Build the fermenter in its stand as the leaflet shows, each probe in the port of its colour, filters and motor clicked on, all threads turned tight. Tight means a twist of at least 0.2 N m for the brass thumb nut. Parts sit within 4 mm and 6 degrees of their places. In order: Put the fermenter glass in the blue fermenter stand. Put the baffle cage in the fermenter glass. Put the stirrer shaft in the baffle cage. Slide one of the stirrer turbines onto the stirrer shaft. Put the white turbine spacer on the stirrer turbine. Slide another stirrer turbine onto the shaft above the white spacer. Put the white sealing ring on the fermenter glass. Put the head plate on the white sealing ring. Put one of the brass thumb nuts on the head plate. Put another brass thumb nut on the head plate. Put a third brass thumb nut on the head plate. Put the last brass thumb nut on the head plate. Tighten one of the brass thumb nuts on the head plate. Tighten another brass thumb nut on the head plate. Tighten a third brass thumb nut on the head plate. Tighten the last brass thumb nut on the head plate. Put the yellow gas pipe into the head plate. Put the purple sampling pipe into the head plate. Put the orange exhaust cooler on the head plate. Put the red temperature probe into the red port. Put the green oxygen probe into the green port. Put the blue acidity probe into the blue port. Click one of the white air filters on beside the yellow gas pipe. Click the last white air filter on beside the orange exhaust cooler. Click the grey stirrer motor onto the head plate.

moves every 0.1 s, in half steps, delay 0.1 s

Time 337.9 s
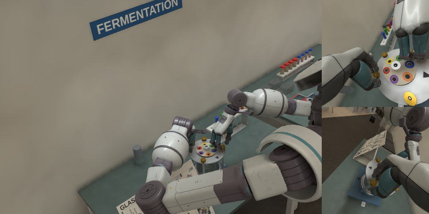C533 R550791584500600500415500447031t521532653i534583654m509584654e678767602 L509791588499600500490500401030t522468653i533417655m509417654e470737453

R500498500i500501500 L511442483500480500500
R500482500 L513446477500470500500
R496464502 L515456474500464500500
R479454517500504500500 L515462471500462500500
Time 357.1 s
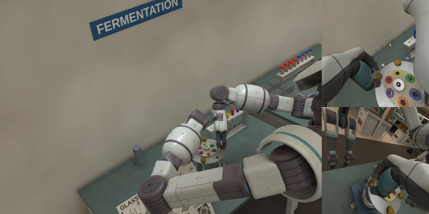C533 R549789584500600500478500402031t521532653i533584655m509584655e658763606 L510790588501600500551499414030t522467653i534416655m509416654e472740461

R503526500 L500522500
R502516501 L498514499
R500506500
hold
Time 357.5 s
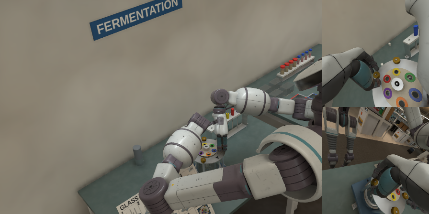C533 R550794584500600500478500402031t521532653i533584655m509584655e659764605 L510793588500600500551500414030t522467653i534416655m509416654e473742460

hold
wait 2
L502502501
L500502503
hold
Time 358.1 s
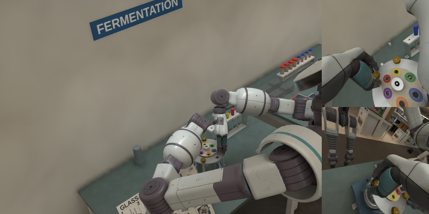C533 R550793584500600500478500402031t521532653i533584655m509584655e659764605 L510794589500600500551500414030t522467653i534416655m509416654e473742460

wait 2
Rt500504500i500495500m500496500 L501500498t500497500i500505500m500503500
R500502500500502497500t500507500i500491500m500493500 L500500497t500493500i500508500m500507500
Rt500510500i500493499m500490500 Lt500490500i500510500m500510500
R498500499500502500500t500504500m500495500 L500502500499502502500t500496500i500502499m500500499
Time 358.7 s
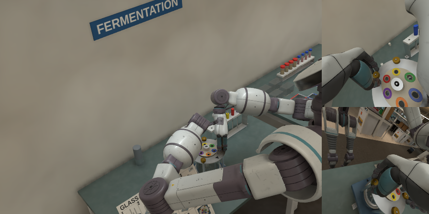C533 R550794584501600500477500403021t522537653i534578655m509579655e658764605 L510794589500600500551500414021t522463653i534421655m509421655e473742460

R500500500500512500500t500506498i499494498m500496498 L501502498499512502500t501491496i499507497m500503497
R502500501500522500500t502524491i498485495m499489494 L501502498500522500500t503473489i497515494m499511494e491484485
R502500501500528500500t505540482i497478492m499482490 L498500499500530500500t505460481i496523491m499519491
R500500500502530501500t506544479i496476490m499479489 L498498499500532500500i496524491
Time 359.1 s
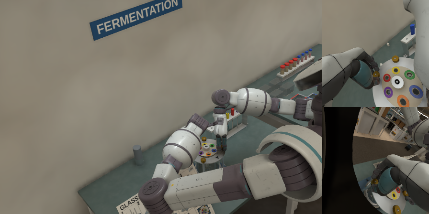C533 R550794584501600500468500405016t521540653i534576654m509577654e662765604 L510794588500600500542500409016t523459652i534422655m509423653e472740458

R500498500502532501500m499478489 L500498500501532498500t503460481i496525490m499519491
R500498500500532500500t508543480i495477491 L500498500501532498500m499518492
R500498500499532502500t510543479 L502498501498532499500t500461481i496526490
R499498502499532502500m496477489e532502497 L502498501498532499500
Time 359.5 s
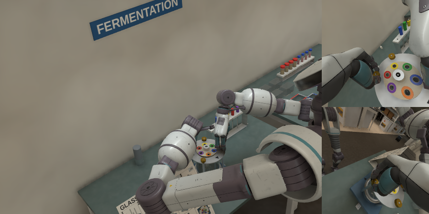C533 R550794584501600500448500415015t517540652i534574654m511578654e668767603 L509794588499600500521500402014t527458652i534421655m508425653e470737455

R499498502502532501500 L503498500500532497500
R499498502502532501500t515543479i496479491 L503498500501532498500t497461481
R497498500502532501500 L504498501501532498500
R497498500502530501500 L506498502498530499500e495480504
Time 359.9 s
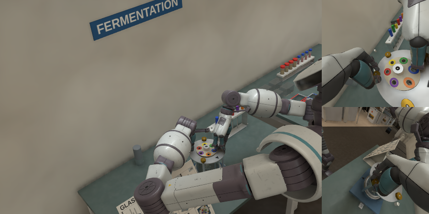C533 R550794584501600500431500428012t514542652i535573654m506576654e674768602 L509794588499600500500500400013t528458652i535421655m508427653e469735453

R497498500502520501500 L506498502498522499500t495462482m500514493
Rt518542480i495478491 L507498500
R497498500499504502500
hold
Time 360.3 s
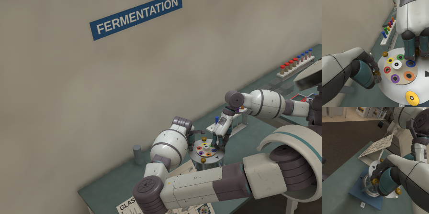C533 R550794584501600500423500436012t514542652i535573654m506576654e676768602 L508794588499600500489500401013t528458652i534420655m508428653e469732454

Lt493462481m500512493
R499498502t515533487i495484493m501484493 Lt497471488i497521493m500509495
Rt505512497i498494498m501494498 L506498499500500500500t497490497i499507498m500503498
R499498502500500500500t500499500i500501500m499500500 Lt500501500i499500500m500499500
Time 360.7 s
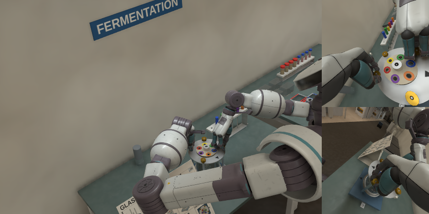C533 R550794584500600499423500436013t514541652i536573654m507576654e676768601 L508794588499600500490500401013t528458652i535420655m508428653e469732454

Rm499500500 L506498499500500500500i499499500
R502498501t501500500i500501500m499500500 Lt500501500m500499500
R502496501t501500500m500501500 Li500500499
R502492501t501498499i500502499m500503499 Lt499502500i500498500m500497500
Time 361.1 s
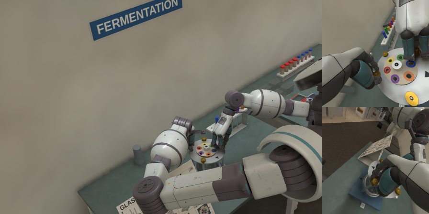C533 R550793584500600499423499436017t514539652i536575655m506578655e676768602 L508794588499600500490500401017t529460652i534418655m508426653e469733454

R500490500t503493500i499507499m501508499 Lt497506500i500496499m501491500
R500490500t505493501i498509500m502509500 Lt495508501m501489501
R500494500t505496501i497507500m502505500 Lt495505501i499500500m502491501
Rt504499501i498502501m502500501 Lt496502501m501497501
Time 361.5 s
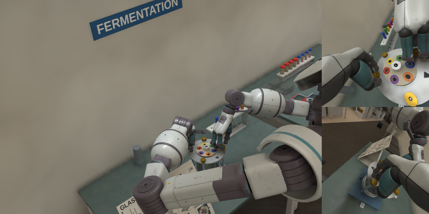C533 R550792584500600499423500436032t519532653i534584654m508586654e675767602 L509794588499600500489500401031t524467653i534414655m509416654e469733454

R500500500m501498500 Li500502500m500501500
Rm501497500 Lm500502500
R500498500i500499500m500498500 Lt499500500
R500490500
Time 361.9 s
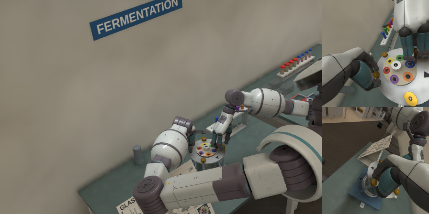C533 R550792584500600499423500436031t521532653i533584655m509583654e675767602 L509794588499600500490500401030t522467653i534417655m509416654e469733454

R500482500
R500480500
R500484500
R500490500
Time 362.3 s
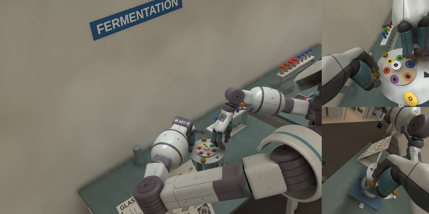C533 R550788584500600499423500436030t521532653i533583655m509583654e675766603 L509794588499600500490500401030t522467653i534417655m509416654e469733454

hold
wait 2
Rt501499500i500502500
Rt500489502i498514502m499492495
Rt500473502i496530502m498477473
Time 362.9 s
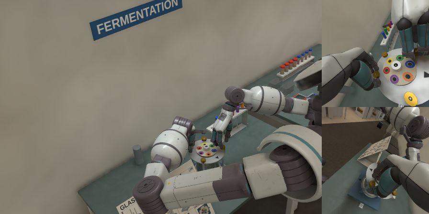C533 R550788584500600499423500436034t521530654i533588656m509581653e674766603 L509794588499600500490500401030t522467653i534417655m509416654e469733454

Rt500464500i492537499m499475455
Rt500466497i493530496m501485453
Rt501479496i493516495m501494468
Ri495506498m501499486
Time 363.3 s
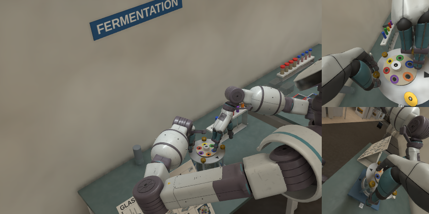C533 R550788584500600499423500436081t521490653i524627654m508556599e674766603 L509794588499600500490500401030t522467653i534417655m509416654e469733454

Ri497502499m501499494
hold
hold
hold
R502488501t500507502i500492502 L500482500
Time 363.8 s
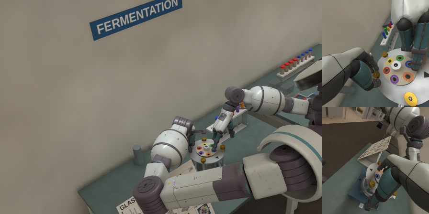C533 R550788584500600499423500436085t522487652i521630653m509555593e674766603 L509794588499600500490500401030t522467653i534417655m509416654e469733454

R500476503t500511502i500489502 L498462496
R501462508t500513501i500488501 L488444473
R503456515t500512500i500490500 L477444444500502500500
R507458533500508500500t500510500i500491500 L467444422498504499500
